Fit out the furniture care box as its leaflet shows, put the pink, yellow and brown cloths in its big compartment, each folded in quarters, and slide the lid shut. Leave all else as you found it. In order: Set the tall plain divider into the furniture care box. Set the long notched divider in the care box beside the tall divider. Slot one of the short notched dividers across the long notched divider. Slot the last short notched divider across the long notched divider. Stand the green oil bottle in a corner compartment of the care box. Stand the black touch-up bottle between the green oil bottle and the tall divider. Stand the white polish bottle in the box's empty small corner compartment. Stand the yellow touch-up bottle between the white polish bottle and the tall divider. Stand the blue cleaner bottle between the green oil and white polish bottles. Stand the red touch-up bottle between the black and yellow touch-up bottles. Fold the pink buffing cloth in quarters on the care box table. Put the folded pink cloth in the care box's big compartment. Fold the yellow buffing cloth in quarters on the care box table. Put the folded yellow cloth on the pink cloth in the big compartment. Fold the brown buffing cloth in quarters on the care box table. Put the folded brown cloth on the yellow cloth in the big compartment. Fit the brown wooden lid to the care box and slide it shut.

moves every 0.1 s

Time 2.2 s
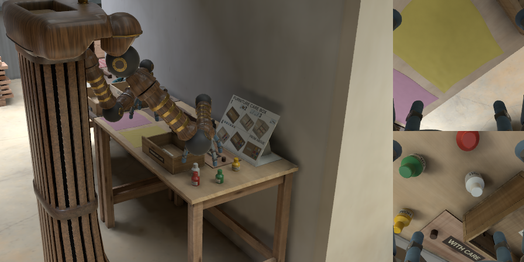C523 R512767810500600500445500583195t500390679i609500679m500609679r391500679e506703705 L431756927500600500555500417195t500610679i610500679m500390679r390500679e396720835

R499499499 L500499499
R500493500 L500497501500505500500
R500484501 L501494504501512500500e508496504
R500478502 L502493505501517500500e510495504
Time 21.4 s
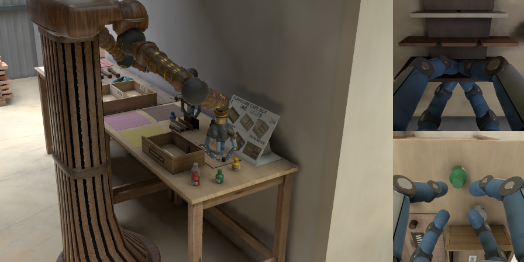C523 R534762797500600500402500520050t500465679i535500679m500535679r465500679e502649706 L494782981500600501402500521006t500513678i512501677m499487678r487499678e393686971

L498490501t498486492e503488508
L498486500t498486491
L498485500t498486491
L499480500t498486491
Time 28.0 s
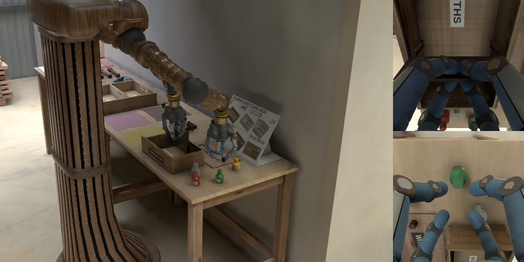C523 R534762797500600500402500520050t500465679i535500679m500535679r465500679e502649706 L475763857502600501519499598006t500513678i512501677m499487678r487499678e431681951

L497503499t497485491
L497505500t497485490
L498505500t497485490
L498505500t497485491
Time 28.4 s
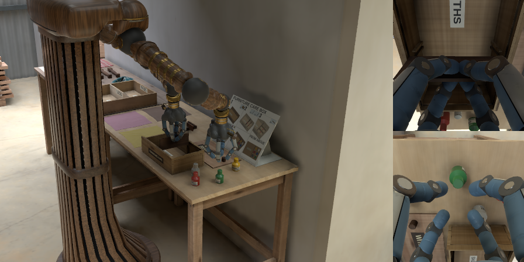C523 R534762797500600500402500520050t500465679i535500679m500535679r465500679e502649706 L474765857502600501519499598006t500513677i512501677m499487678r487499678e430682950

L498505500t497485491
L498505500t497485491
L498505500t497485491
L498506500t497485491
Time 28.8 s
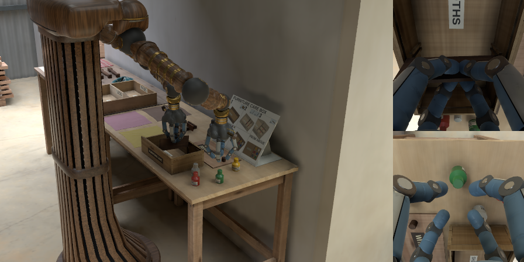C523 R534762797500600500402500520050t500465679i535500679m500535679r465500679e502649706 L474767857502600501519499598006t500513678i512502677m499487678r487499678e430682950

L498506499t497485490
L498498500t497485490i484487490
Lt497485491
Lt497485491
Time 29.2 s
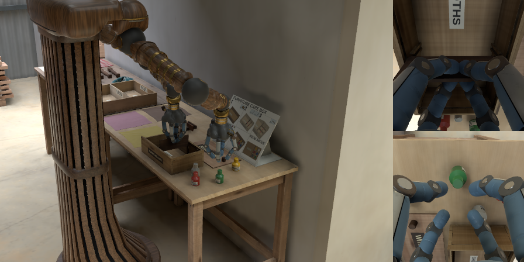C523 R534762797500600500402500520050t500465679i535500679m500535679r465500679e502649706 L474767857501600501519499598006t500513677i512501677m499487678r487499678e430683950

Lt497485491
Lt497485491
Lt497485491
L498500500501501499500t497485491
L497501498t497485491
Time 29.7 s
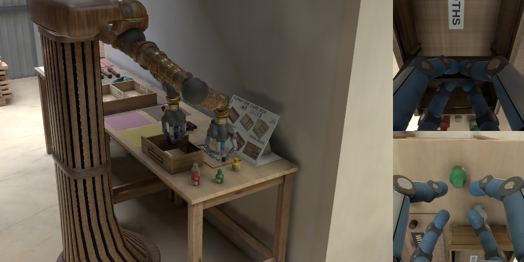C523 R534762797500600500402500520050t500465679i535500679m500535679r465500679e502649706 L474767857502600502520498598006t500513678i512501677m499487678r487499678e430682950

L497502498501501499500t497485491
L498503499t497485490
L498505500t497485490
L498505500t497485491
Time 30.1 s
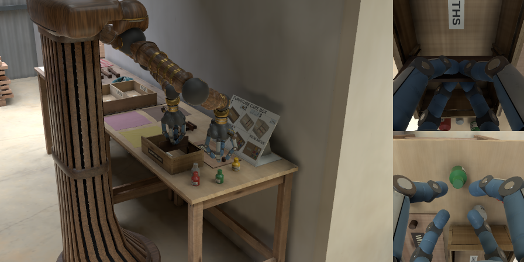C523 R534762797500600500402500520050t500465679i535500679m500535679r465500679e502649706 L474769856503600503520497598006t500513677i512501677m499487678r487499678e430683949

L498505501t497485491
L498505500t497485491
L498506500t497485491
L498505500t497485491
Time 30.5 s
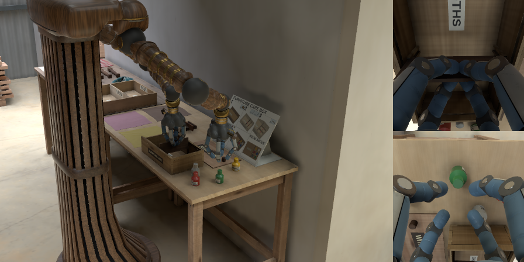C523 R534762797500600500402500520050t500465679i535500679m500535679r465500679e502649706 L474771856503600503520497598007t500513678i512501677m499487678r487499678e430684948

L498505500t497485491
L498505500t497485491
L499505500t497485491
L499505500t497485491
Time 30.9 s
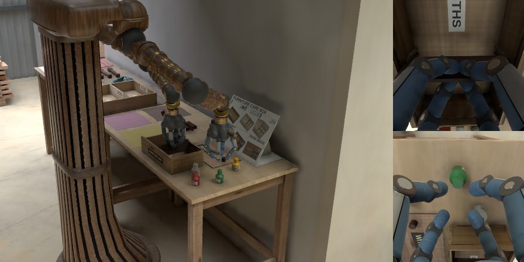C523 R534762797500600500402500520050t500465679i535500679m500535679r465500679e502649706 L474774856503600503520497598007t500513678i512501677m499487678r487499678e429685948

L498505500t497485490
L498505501t497485490
L499505501t497485491
L499505500t497485491
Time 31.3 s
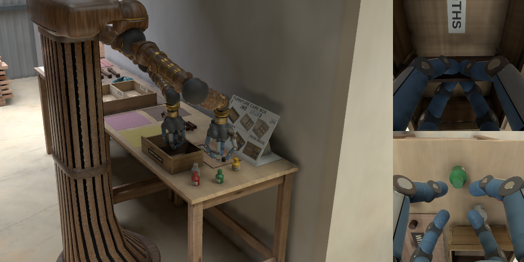C523 R534762797500600500402500520050t500465679i535500679m500535679r465500679e502649706 L474776856503600502520497598007t500513677i512501677m499487678r487499678e429686947

L498505500t497485491
L498505500t497485491
L499505500t497485491
L499505500t497485491
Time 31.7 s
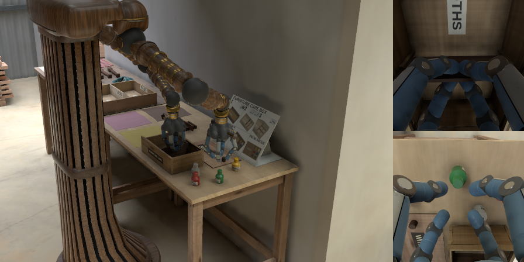C523 R534762797500600500402500520050t500465679i535500679m500535679r465500679e502649706 L474779856503600503520497598007t500513678i512501677m499487678r487499678e428687947

L498505500t497485491
L498504500t497485490
L499504500t497485491
L499505500t497485491
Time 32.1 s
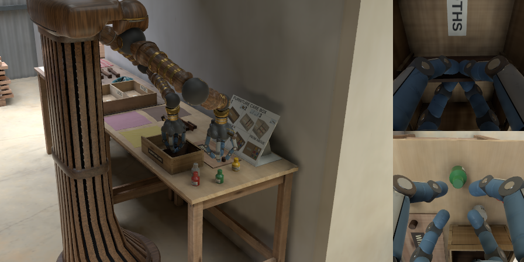C523 R534762797500600500402500520050t500465679i535500679m500535679r465500679e502649706 L474781856503600503520497598007t500513678i512501677m499487678r487499678e428688946

L499505500t497485491
L499504500t497485491r520512487
Lt497485491
L498501500t497485491
Lt497485491
Lt497485491
